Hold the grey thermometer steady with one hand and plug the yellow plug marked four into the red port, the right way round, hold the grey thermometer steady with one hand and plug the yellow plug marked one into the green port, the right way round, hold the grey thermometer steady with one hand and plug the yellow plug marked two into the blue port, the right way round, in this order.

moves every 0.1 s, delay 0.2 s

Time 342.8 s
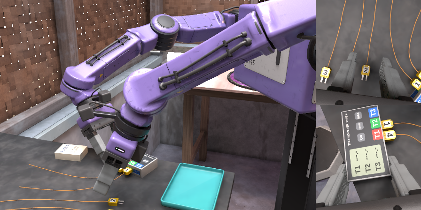C521 R475608436549579463440500420064e505540514 L473599393458591504510501599039e567508373

L500505500500500500491
L500511501
L500519501
L500524501
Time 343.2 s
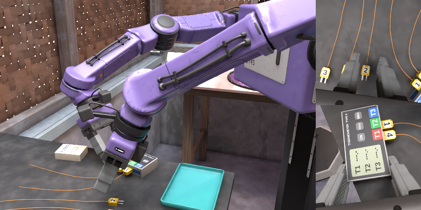C521 R475608436549579463440500420064e505540514 L473599393458591504510500599030e567508373

L500523500
L501518500
L500510500
L501505501
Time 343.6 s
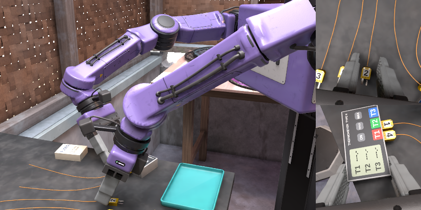C521 R475608436549579463440500420064e505540514 L473607393458591504510500599030e564511373

hold
hold
hold
L500499500500500500470
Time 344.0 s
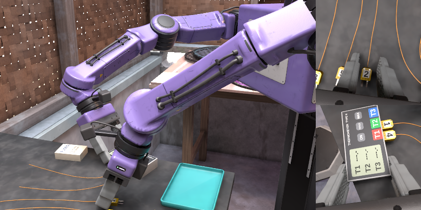C521 R475608436549579463440500420064e505540514 L473609393458591504510500599030e564512373

hold
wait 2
L500499500
L500493500500499500500e501494502
L500487501500497500500e502489504
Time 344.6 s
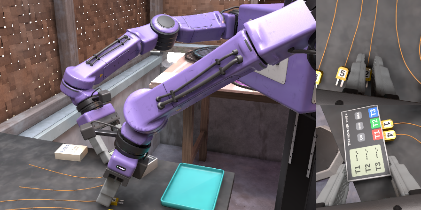C521 R475608436549579463440500420064e505540514 L473609393458591504510500599015e564512373

L502486505500491500500
L503490507500485500500
L504495509500480500500
L504498510500478500500
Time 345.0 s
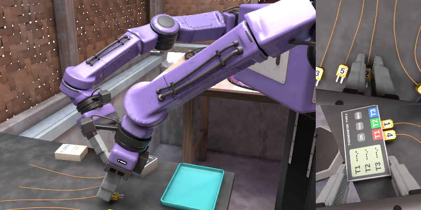C521 R475608436549579463440500420064e505540514 L473605394458591502505500600015e564510374

L505500510500477500500
L505499510500476500500
L506500510500476500500
L506500510500476500500e489487529
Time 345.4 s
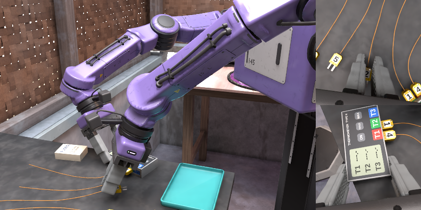C521 R475608436549579463440500420064e505540514 L475604397459591492480500598015e561504381

L506501511500477500500
L506501511499477500500
L506500511499477500500
L506501511499477500500
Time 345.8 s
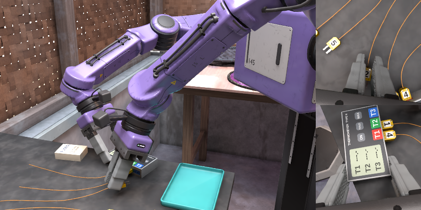C521 R475608436549579463440500420064e505540514 L477605400462591481455500589015e558499390

L506501511500477500500
L507502511500477500500
L508502512500479500500
L508503513500482500500
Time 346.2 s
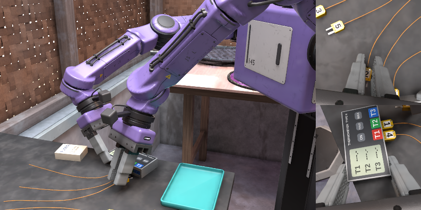C521 R475608436549579463440500420064e505540514 L479605403469591472434500575015e554498398

L507503511500488500500
L505503508
hold
hold
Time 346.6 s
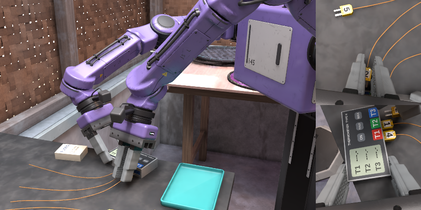C521 R475608436549579463440500420064e505540514 L481606407475591466421500561015e552498403

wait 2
L502500502
L503500503500499501500
L503499504
L503500503
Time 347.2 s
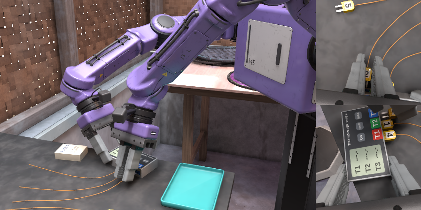C521 R475608436549579463440500420064e505540514 L482606408475591466420501560015e551498404

L502500503
L502501502
L501502502
L501502502
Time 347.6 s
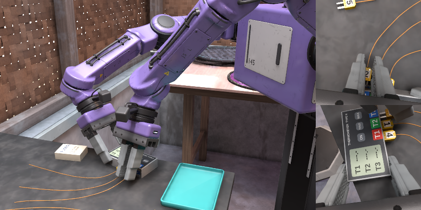C521 R475608436549579463441500420064e505540514 L483606409474590466419500559015e552498405

L501502502
L501501502
L502500502
R499500499500502500500 L502500503
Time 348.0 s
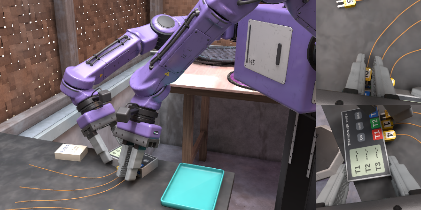C521 R475608437549579464441500419064e505540514 L483607409475590466419500559015e552498405

R499500498 L503500504
R499500498500503500500 L503500504
L503500504
hold
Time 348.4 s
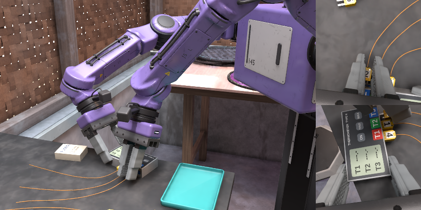C521 R475608437549579464441500419064e505540514 L483606410474590465419500559015e552497406

hold
L502500503501500499510
L502500503501500499506
hold
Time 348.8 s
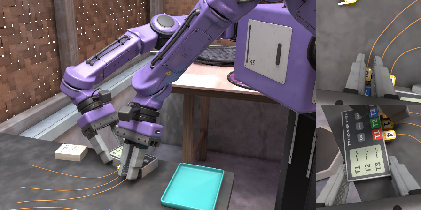C521 R476608437549579463441500420064e505540514 L484606410474590465419500559015e552497406

hold
L500500501
R500500498499501500500 L497500497
R500500499499500500500 L493500492501501499500
L493500491
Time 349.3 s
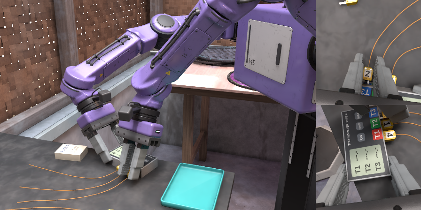C521 R475608437549579463440500420064e505540514 L484606410475590465419500559021e552497406

hold
hold
hold
hold
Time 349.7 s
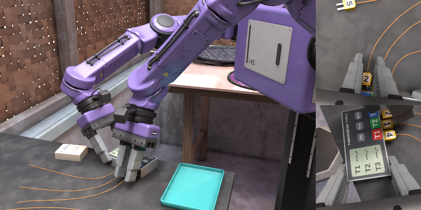C521 R475608436549579463440500420064e505540514 L482607408476591466420501559021e551498404

L500500500500500500487
hold
hold
hold
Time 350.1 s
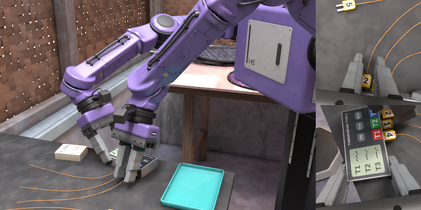C521 R475608436549579463440499420064e505540514 L482606408475591466420501559021e551498404

hold
L501499502
L502499503500501501500
R500500499500501500500 L503499505
R499500499500502500500 L503500506
R499500498 L504501506
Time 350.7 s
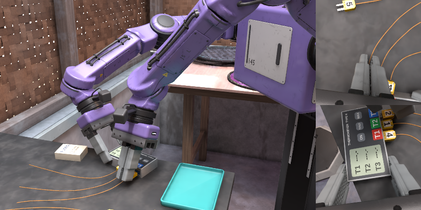C521 R475608436549579463440500420064e505540514 L482606408475591466420500560006e552498404

R498500497500503500500 L504501507
R498500496500505500500 L505501508500500499500
R497500496 L505502508
L505502508
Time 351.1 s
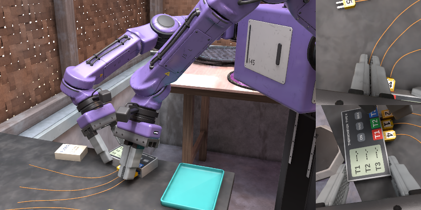C521 R476608437549579464441500420064e505540514 L483606409474590466420500560006e552498405

L504502508
R497500495499505500500 L503501506
hold
R498500496499503500500 L501501502
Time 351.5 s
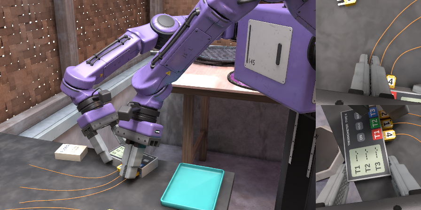C521 R476608437549579463440500420064e505540514 L484606410474590465420501560006e552497406

R499500497499502500500 L499500499
R499500498499501500500 L497500497
R500500499500500500500 L496500495502500499517
L497498496501500500500e500500499
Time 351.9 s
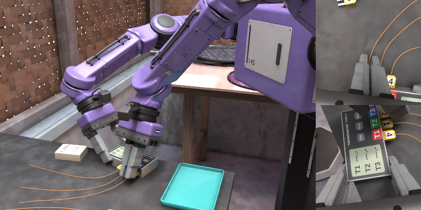C521 R475608437549579463440500420064e505540514 L484606410474590465420501560006e552497406

L497497496e501498500
hold
hold
hold
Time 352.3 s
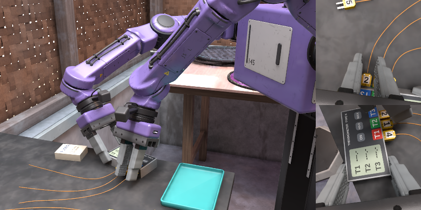C521 R475608436549579463440500420064e505540514 L483606409475591466420501560023e552497405

hold
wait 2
R500500500500500500520
hold
hold
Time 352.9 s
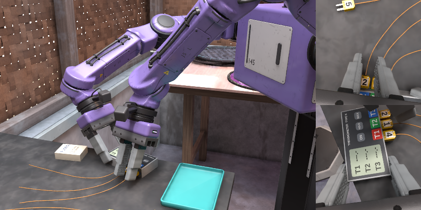C521 R475608437549579463440500420064e505540514 L482606409475590466420500560023e552497405

hold
R500496500500500500507 L500496500
R501490500 L500489499
R501478502500500500503 L502478498
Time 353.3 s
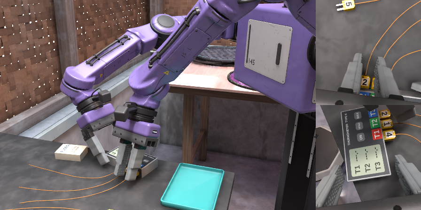C521 R475608436549579463440500420091e505540514 L482606409475590466420500560023e552497405

R502465506 L506466495
R505458513e493469528 L514459493500500500533
R509457523e492464539 L523458490
R512464527 L527464489500500500530
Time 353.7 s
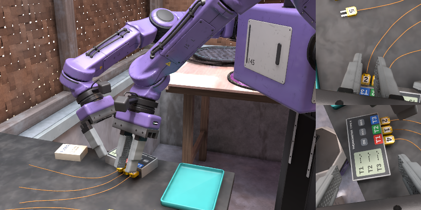C521 R476602437549579463440500420094e504536516 L483600408475590466420500560023e555494404

R511473526 L524473490
R508483519 L517483493
R504491510 L509491496
hold
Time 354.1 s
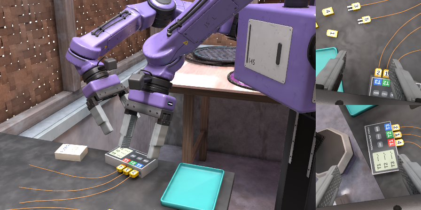C521 R479590444549579463440499420094e502525528 L490588405474590466420500560070e565486400

hold
hold
hold
hold
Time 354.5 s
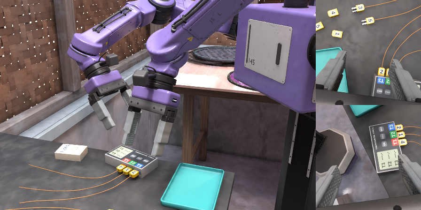C521 R480588447549579463440500420094e502522531 L492586404474590466420500560070e568484398

hold
hold
hold
hold
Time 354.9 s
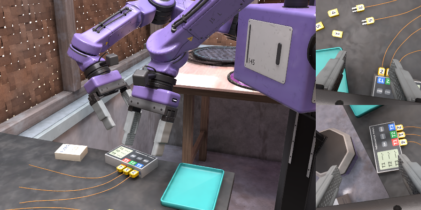C521 R480588447549579463440500420094e502522531 L492585404474590466420500560070e568484399

hold
hold
hold
hold
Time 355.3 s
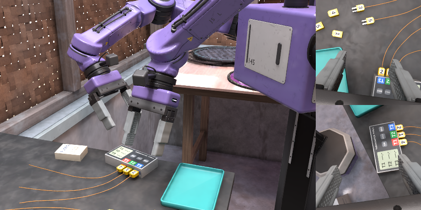C521 R480588447549579463440500420094e502523531 L492585404474590466420500560070e568484399

done
